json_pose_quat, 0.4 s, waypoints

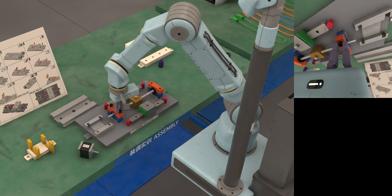R 427 252 79, 0 0 -100, 22 98 0, 10. Base. Camera -554 1141 1217, 53 -56 -63, -70 -71 4
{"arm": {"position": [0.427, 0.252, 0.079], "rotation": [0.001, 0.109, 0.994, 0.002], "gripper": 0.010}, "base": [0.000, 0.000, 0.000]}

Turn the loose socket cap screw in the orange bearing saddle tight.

{"arm": {"position": [0.430, 0.250, 0.077], "rotation": [-0.003, 0.552, 0.834, 0.001], "gripper": 0.000}}
